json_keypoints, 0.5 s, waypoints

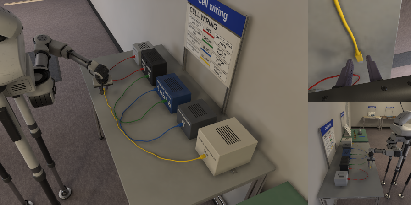R 565 224 32, 5 49 -87, -99 11 0, 30. Base. Camera 376 -1055 999, 29 70 -66, 92 -38 0
{"arm": {"points": [558.3, 164.8, 136.1, 589.6, 221.3, 32.0, 540.1, 226.6, 31.9]}, "base": [0.0, 0.0, 0.000]}

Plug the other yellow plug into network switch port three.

{"arm": {"points": [559.2, 167.0, 120.8, 590.7, 223.5, 16.7, 541.2, 228.9, 16.5]}}
